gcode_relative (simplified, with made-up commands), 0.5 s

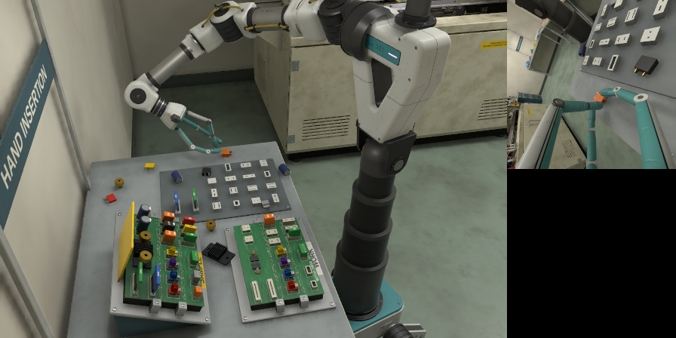R 306 -401 46, -71 40 -58, 49 -30 -82, 35, tips 0 19 187, 22 14 200, -22 14 200. Base. Camera 758 748 892, -35 -71 -61, -89 45 -1

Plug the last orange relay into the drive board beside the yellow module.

G91 G1 X-1.4 Y0.8 Z-4.0 A-0.1 B-0.2 C0.2 S35.3
